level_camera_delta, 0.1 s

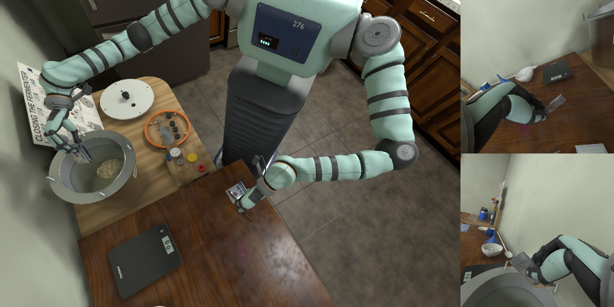R -403 557 272, 38 77 -51, -32 -41 -85, 4, tips 13 28 104, 18 45 105, 4 45 105. L 81 705 162, -29 95 11, 55 7 83, 0, tips 12 -33 105, 19 -44 106, 3 -46 105. Base. Camera 868, 7 90 44, 100 -7 0

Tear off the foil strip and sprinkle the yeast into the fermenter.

R471506509495504507496t500513496i499491496m500494497 L536537497495505488500t503483493i498512495m501505497 B500500500
